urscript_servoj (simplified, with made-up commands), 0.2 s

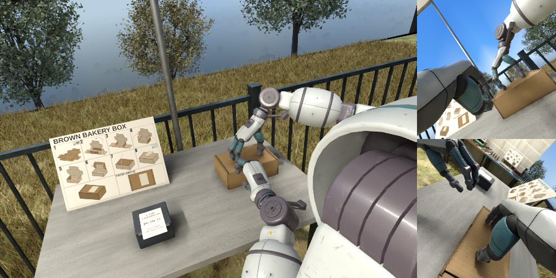R joints 78 28 -57 82 86 -73 -48, 749 -14 101, 0 1 -100, 1 100 1, 81, tips 23 7 153, 30 108 154, 6 108 154. L joints 16 25 -31 130 -46 -43 55, 609 88 128, 79 -1 -61, -61 9 -79, 28, tips 21 -34 153, 30 -83 155, 6 -82 155. Torso joints 490. Base. Camera -52 454 722, 82 -30 -49, -40 -91 -10
right: servoj([1.3585, 0.4913, -1.0019, 1.4376, 1.5070, -1.2774, -0.8450])
right: rq_move(82)
right: set_thumb([0.023, 0.007, 0.153])
right: set_index([0.030, 0.108, 0.154])
right: set_middle([0.006, 0.108, 0.154])
left: servoj([0.2720, 0.4357, -0.5392, 2.2687, -0.8100, -0.7557, 0.9612])
left: rq_move(195)
left: set_thumb([0.021, -0.034, 0.153])
left: set_index([0.030, -0.083, 0.155])
left: set_middle([0.006, -0.082, 0.155])
set_torso([0.490])
set_base([0.000, 0.000, 0.0000])

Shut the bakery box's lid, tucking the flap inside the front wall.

right: servoj([1.3519, 0.4907, -1.0008, 1.4343, 1.5067, -1.2709, -0.8510])
right: rq_move(85)
right: set_thumb([0.023, 0.009, 0.153])
right: set_index([0.030, 0.109, 0.154])
left: servoj([0.1746, 0.5289, -0.4288, 2.3161, -0.8098, -0.6791, 1.0515])
left: rq_move(194)
left: set_index([0.030, -0.082, 0.155])
left: set_middle([0.006, -0.083, 0.154])
set_base([0.000, 0.000, 0.0002])
